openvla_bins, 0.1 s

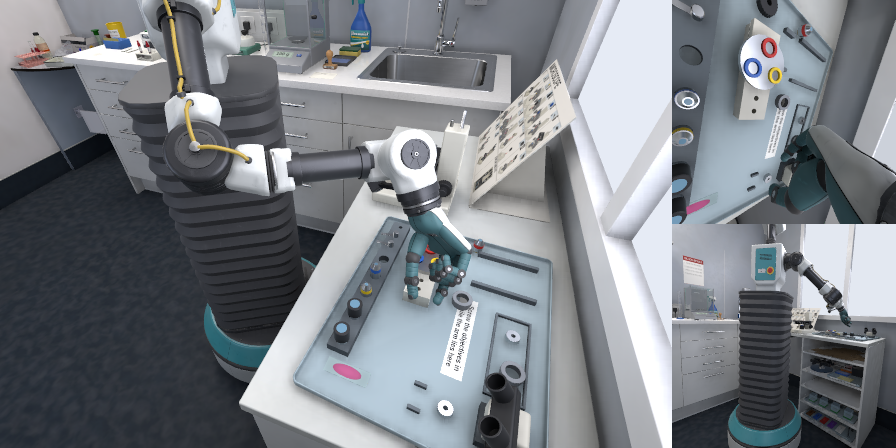R 146 113 560, -23 97 -12, 87 26 42, 21, tips 15 22 124, 15 72 126, 6 43 74, -10 40 66, -21 39 59. Base. Camera 1382, -3 -76 -65

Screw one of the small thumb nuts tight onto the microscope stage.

127 135 127 138 148 130 56 128 128 128 128 128 128 128 128 128 128 128 128 128 128 128 128 128 128
